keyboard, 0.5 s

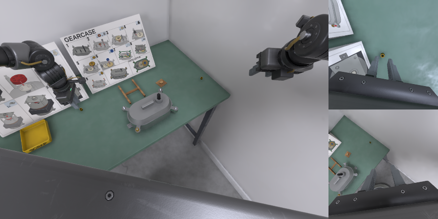R 308 341 360, 4 86 50, 100 1 -9, 41. L -437 619 433, 0 100 -1, 15 -1 -99, 25. Base. Head 11 57. Camera 678, 0 84 54, 100 0 0

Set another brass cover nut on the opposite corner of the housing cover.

L> a3 f41 w1 e1
